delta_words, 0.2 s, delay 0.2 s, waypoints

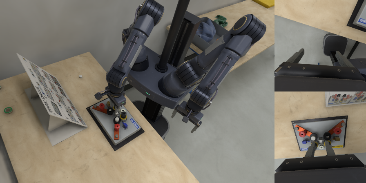R -1 800 542, 1 100 0, -61 0 80, 34. L 354 796 479, 0 100 0, -76 0 65, 110. Base. Camera 1791, 11 77 63, 99 -15 0

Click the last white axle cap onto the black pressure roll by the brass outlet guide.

R left 70 down 10 away 90 tipaway 0 open 5 L right 0 tipaway 0 B500500499
